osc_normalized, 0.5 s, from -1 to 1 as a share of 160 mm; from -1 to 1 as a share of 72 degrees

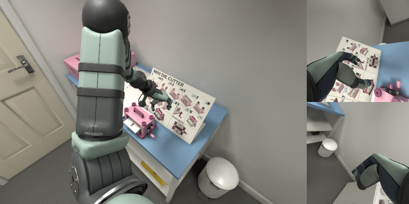R 392 -411 243, -1 0 -100, 94 35 -1, 0, tips 18 37 68, 15 38 104, 5 37 62, -9 34 56. L 395 414 246, 0 1 -100, -91 41 0, 59, tips 13 -4 104, 20 -75 105, 5 -75 105, -8 -34 55. Base. Head 54 46. Camera 101 66 756, 41 57 -72, 81 -58 0

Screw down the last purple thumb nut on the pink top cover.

[0.000, 0.000, 0.000, 0.000, 0.000, 0.000, 1.00, -0.007, 0.002, 0.025, -0.001, 0.024, 0.008, 0.000, 0.000, 0.013, 0.000, 0.000, 0.000, 0.013, -0.005, 0.015, 0.000, 0.000, 0.041, -0.48, 0.000, 0.000, 0.000, 0.000, 0.000, 0.000, 0.000, 0.000, 0.000, 0.000, 0.000, 0.000, 0.000, 0.000, 0.000, 0.000, 0.000]
